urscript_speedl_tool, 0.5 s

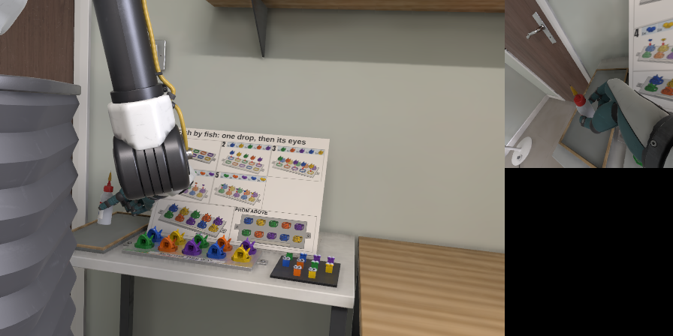R -321 250 1057, -86 51 0, 6 9 99, 14, tips 15 27 125, 15 67 125, 7 45 62, -10 43 56, -22 42 51. Base. Camera 336, 1 13 99, 100 -6 0

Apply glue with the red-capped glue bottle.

speedl(in_tool([-0.033, 0.004, 0.023, -0.05, -0.09, -0.12]), a=5)
rq_move(255)
set_thumb([0.000, 0.000, 0.000])
set_index([0.000, 0.000, 0.000])
set_middle([0.000, 0.000, 0.000])
set_ring([0.000, 0.000, 0.000])
set_little([0.000, 0.000, 0.000])
set_base([0.000, 0.000, 0.000])
